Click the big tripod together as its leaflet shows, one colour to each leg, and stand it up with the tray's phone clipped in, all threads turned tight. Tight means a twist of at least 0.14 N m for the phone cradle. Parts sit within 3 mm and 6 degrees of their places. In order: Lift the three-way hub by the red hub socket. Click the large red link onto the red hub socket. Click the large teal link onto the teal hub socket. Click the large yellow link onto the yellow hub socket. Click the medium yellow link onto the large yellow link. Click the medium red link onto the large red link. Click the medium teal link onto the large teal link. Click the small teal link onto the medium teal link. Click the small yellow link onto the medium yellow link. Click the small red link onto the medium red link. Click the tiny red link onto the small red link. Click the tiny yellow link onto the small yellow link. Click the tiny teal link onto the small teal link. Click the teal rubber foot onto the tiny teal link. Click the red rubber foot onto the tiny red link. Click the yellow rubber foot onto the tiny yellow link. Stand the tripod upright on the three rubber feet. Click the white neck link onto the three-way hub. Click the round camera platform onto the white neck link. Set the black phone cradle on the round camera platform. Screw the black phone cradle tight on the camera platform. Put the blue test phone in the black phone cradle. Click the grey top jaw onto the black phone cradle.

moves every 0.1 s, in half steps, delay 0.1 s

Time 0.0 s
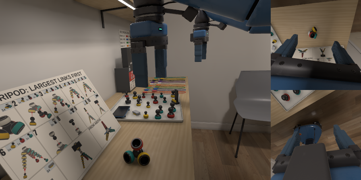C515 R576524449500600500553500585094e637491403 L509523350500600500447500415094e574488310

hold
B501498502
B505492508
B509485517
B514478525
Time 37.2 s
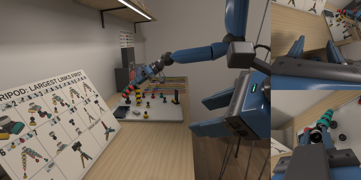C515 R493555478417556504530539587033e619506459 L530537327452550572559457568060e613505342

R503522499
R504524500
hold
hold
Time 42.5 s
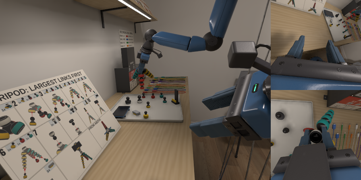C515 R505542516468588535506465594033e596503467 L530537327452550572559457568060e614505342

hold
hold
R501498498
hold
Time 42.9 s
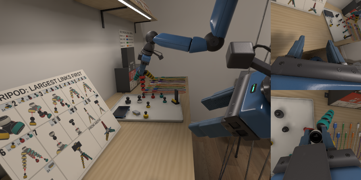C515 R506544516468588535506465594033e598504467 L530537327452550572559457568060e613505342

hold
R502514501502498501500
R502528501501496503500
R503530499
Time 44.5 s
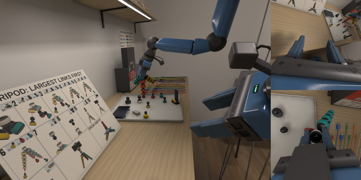C515 R506551515466588534506465594033e600504466 L530538327452550572559456568060e613505342

R497418461492502516500
R501426434489506528500
R501444416482508536500
R501462411477508538500
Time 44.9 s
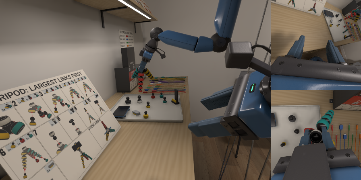C515 R505536503451583528516477596033e608506462 L530537327452550572559457568060e613505342

R499474415473510538500
R499486420471510537500
R502494423469510536500
R507502427467510535500
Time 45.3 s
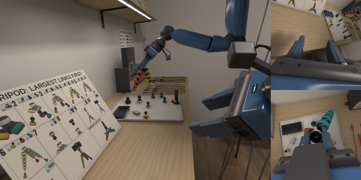C515 R505532487433573518525500597033e619506459 L530537327452550572559456568060e614505342

R507510430466508532500
R508524435465508530500
R508536444467508526500
R504542464476506517500
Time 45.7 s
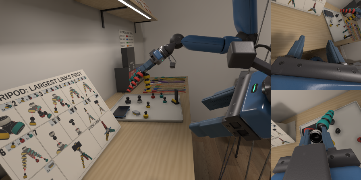C515 R507536472419558506529530591033e632505457 L530537327452550572559457568060e613505342

R502538483489502508500
R501522494496500503500
R503508499
hold
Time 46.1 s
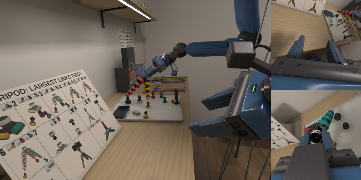C515 R507543468416553503528539588033e636504457 L530537327452550572559457568060e613505342

hold
hold
hold
R498512499499502502500
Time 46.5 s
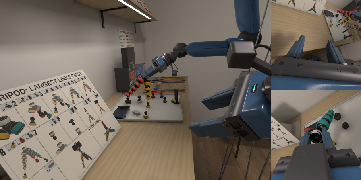C515 R507543468416554503528539588033e636504457 L530537327452550572559457568060e613505342

R496526500
R498528499501500503500
R500524500
R503520499
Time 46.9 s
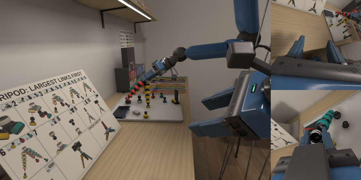C515 R507548468415552504528540587033e635504457 L530537327452550572559456568060e613505342

R502518501
R500518500
R503522499
R503522499
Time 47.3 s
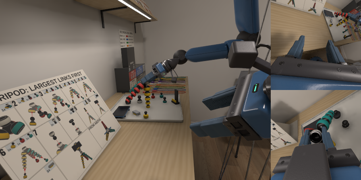C515 R507550468414551504528540588033e634504457 L531537327452550572559457568060e613505342

hold
hold
R502504501
R504486500496502494500
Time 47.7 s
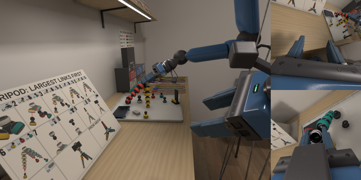C515 R507550468414551504528540588033e634504457 L531537327452550572559457568060e613505342

R516470503486508484500
R535460506476514472500
R551470514467518464500
R561482521459522457500
